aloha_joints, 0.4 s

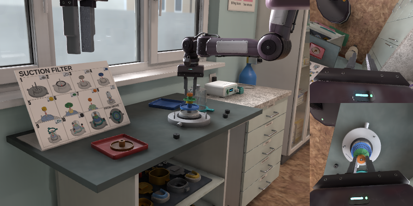R joints 4 1 22 87 4 -91 54, 443 -378 135, 0 1 -100, 99 17 0, 25. L joints -14 112 0 101 -72 18 106, 401 496 397, 0 0 -100, 0 100 0, 30. Torso joints 934. Base. Camera 92 948 438, 35 -90 -25, -93 -37 1
[-0.245, 1.952, 0.008, 1.756, -1.250, 0.315, 1.854, 0.28, 0.066, 0.022, 0.387, 1.525, 0.073, -1.596, 0.939, 0.23, 0.934, 0.000, 0.000, 0.000]

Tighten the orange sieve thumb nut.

[-0.242, 1.951, 0.006, 1.757, -1.251, 0.314, 1.855, 0.28, 0.064, 0.026, 0.351, 1.523, 0.246, -1.595, 1.150, 0.14, 0.934, 0.000, 0.000, 0.000]
